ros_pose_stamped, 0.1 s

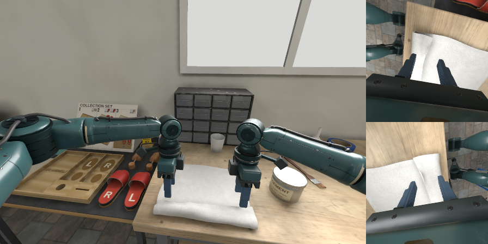R 461 -121 78, -14 0 -99, -99 -1 14, 49. L 464 103 75, -13 0 -99, 99 1 -13, 49. Base. Camera 121 13 465, 91 12 -40, 14 -99 0
right_pose: {position: {x: 0.4608, y: -0.1207, z: 0.0777}, orientation: {x: 0.709, y: -0.702, z: -0.048, w: 0.050}}
right_gripper: {position: 0.0491}
left_pose: {position: {x: 0.4644, y: 0.1031, z: 0.0755}, orientation: {x: -0.703, y: -0.708, z: 0.049, w: 0.046}}
left_gripper: {position: 0.0489}
base: {forward: 0.0000, left: 0.0000, turn_left: 0.000}

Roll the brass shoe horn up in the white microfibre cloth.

right_pose: {position: {x: 0.4481, y: -0.1232, z: 0.0898}, orientation: {x: 0.714, y: -0.700, z: 0.013, w: -0.008}}
right_gripper: {position: 0.0701}
left_pose: {position: {x: 0.4530, y: 0.1058, z: 0.0866}, orientation: {x: -0.708, y: -0.706, z: -0.012, w: -0.011}}
left_gripper: {position: 0.0698}
base: {forward: 0.0000, left: -0.0002, turn_left: 0.000}
